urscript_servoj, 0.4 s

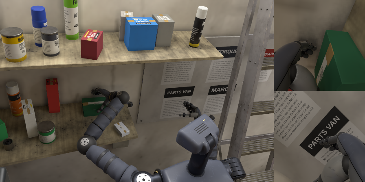R joints 18 6 9 132 33 -58 72, 556 -183 1350, 58 81 1, 81 -58 11, 96, tips 15 -12 123, 21 106 124, 4 106 125, -13 107 122, -28 104 102. L joints 94 43 -70 93 30 -98 21, 652 340 1382, 16 67 -72, -98 2 -20, 96, tips 15 18 119, 20 -116 118, 4 -113 120, -12 -111 120, -27 -105 101. Torso joints 868. Camera -565 524 2394, 76 -26 -59, -26 -96 10
servoj([0.3104, 0.1084, 0.1567, 2.2979, 0.5727, -1.0188, 1.2646]) # right
rq_move(0) # right
set_thumb([0.015, -0.012, 0.123]) # right
set_index([0.021, 0.106, 0.124]) # right
set_middle([0.004, 0.106, 0.125]) # right
set_ring([-0.013, 0.107, 0.122]) # right
set_little([-0.028, 0.104, 0.102]) # right
servoj([1.6379, 0.7440, -1.2233, 1.6246, 0.5292, -1.7168, 0.3681]) # left
rq_move(0) # left
set_thumb([0.015, 0.018, 0.119]) # left
set_index([0.020, -0.116, 0.118]) # left
set_middle([0.004, -0.113, 0.120]) # left
set_ring([-0.012, -0.111, 0.120]) # left
set_little([-0.027, -0.105, 0.101]) # left
set_torso([0.868])

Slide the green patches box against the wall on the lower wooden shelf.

servoj([0.3112, 0.1080, 0.1561, 2.2967, 0.5714, -1.0185, 1.2646]) # right
servoj([1.5494, 0.8586, -1.1408, 1.7723, 0.4198, -1.5409, 0.5800]) # left
set_thumb([0.014, 0.018, 0.119]) # left
set_index([0.020, -0.115, 0.118]) # left
set_middle([0.004, -0.113, 0.121]) # left
set_little([-0.029, -0.108, 0.100]) # left
